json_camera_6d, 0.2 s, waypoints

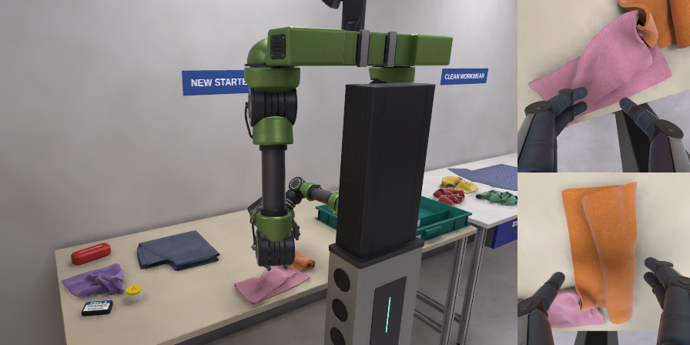R 107 288 1636, -4 97 26, 85 -10 51, 114, tips 0 -66 146, 12 65 147, -12 66 147. L 69 348 1414, -4 96 28, 100 2 7, 45, tips 0 31 145, 12 -31 147, -12 -31 147. Base. Camera 815, 0 -96 -28
{"right": {"position": [0.107, 0.288, 1.636], "rotation": [-0.519, -0.237, 0.821, 0.854, -0.103, 0.510], "gripper": 0.114, "thumb": [0.000, -0.066, 0.146], "index": [0.012, 0.065, 0.147], "middle": [-0.012, 0.066, 0.147]}, "left": {"position": [0.069, 0.348, 1.414], "rotation": [-0.064, -0.286, 0.956, 0.997, 0.020, 0.073], "gripper": 0.045, "thumb": [0.000, 0.031, 0.145], "index": [0.012, -0.031, 0.147], "middle": [-0.012, -0.031, 0.147]}, "base": [0.000, 0.000, 0.000]}

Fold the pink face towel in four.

{"right": {"position": [0.111, 0.294, 1.648], "rotation": [-0.519, -0.241, 0.820, 0.853, -0.077, 0.517], "gripper": 0.105, "thumb": [0.000, -0.061, 0.146], "index": [0.012, 0.060, 0.147], "middle": [-0.012, 0.061, 0.147]}, "left": {"position": [0.081, 0.356, 1.426], "rotation": [0.136, -0.282, 0.950, 0.989, 0.092, -0.114], "gripper": 0.044, "thumb": [0.000, 0.031, 0.145], "index": [0.012, -0.030, 0.147], "middle": [-0.012, -0.030, 0.147]}, "base": [0.000, 0.000, 0.000]}
